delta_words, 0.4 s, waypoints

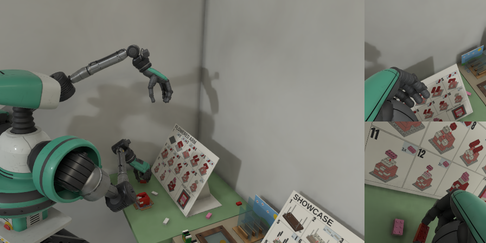R -171 842 1246, 0 100 2, 100 0 0, 14, tips 15 27 124, 15 69 125, 7 44 68, -10 40 61, -21 40 55. L -79 379 1147, 5 94 -35, -91 -10 -40, 45, tips 15 -17 124, 21 -77 125, 4 -77 125, -13 -77 122, -28 -80 109. Base. Camera 878, 1 38 92, 100 -3 0

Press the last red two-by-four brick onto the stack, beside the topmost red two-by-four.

R right 13 up 35 near 100 ccw 20 close 14t501511497i502488497m500500496r500501497l500501498 L near 1 open 1t500500500i500500500m500500500l500500500 B500500500
